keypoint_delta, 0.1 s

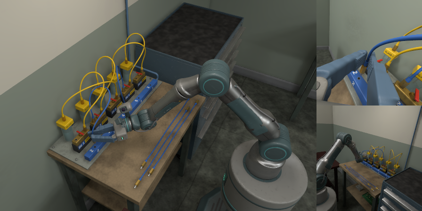R -261 929 759, -95 12 -28, -29 -8 95, 7. Base. Camera 1051, 2 70 71, 100 -3 0

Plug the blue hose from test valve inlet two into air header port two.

R496502499498499507503500493 B500500500
